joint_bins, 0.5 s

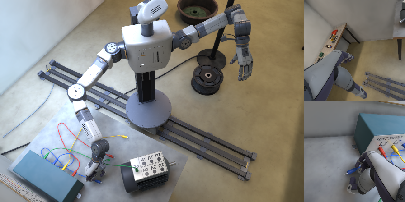R joints 85 48 -102 66 -123 63 -61, 713 -456 38, 35 19 -92, 19 -97 -13, 18, tips 17 24 107, 17 69 108, 6 44 74, -10 40 66, -22 39 60. L joints 13 109 20 112 105 -79 27, 429 401 388, 0 0 -100, -100 0 0, 96, tips 15 12 123, 21 -106 124, 4 -106 125, -13 -107 122, -28 -104 102. Torso joints 632. Base. Camera 1047 -225 1289, -51 13 -85, 25 97 -1

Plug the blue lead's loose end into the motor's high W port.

125 149 126 140 129 80 64 29 129 131 128 128 124 128 128 128 128 128 128 128 128 128 128 128 128 128 128 128 128 128 255 128 128 128 128 128 128 128 128 128 128 128 128 128 128 128 128 128 128 128
